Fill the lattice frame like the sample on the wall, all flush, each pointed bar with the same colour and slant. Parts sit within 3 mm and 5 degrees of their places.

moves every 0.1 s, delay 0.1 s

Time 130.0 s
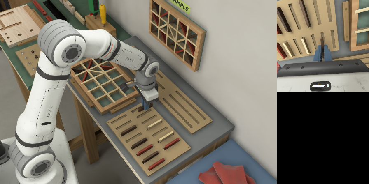C548 R509749456499600499457500590007e455631410

R469500549501515500500
R469500549500515500500
R468500549500514500500
R469500549501514501500
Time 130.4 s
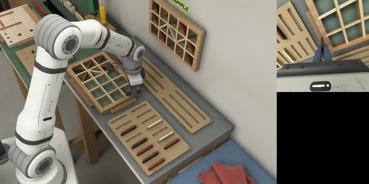C548 R495749478500600499479501598007e450634421

R469501549501515501500
R470503548501515500500
R472505543500515500500
R476507536500514500500
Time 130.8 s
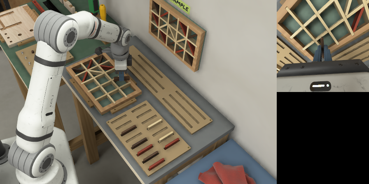C548 R482750498500600499500501600007e447638432

R483508526501513500500
R489508517501510500500
R495505508501506500500
R498502503
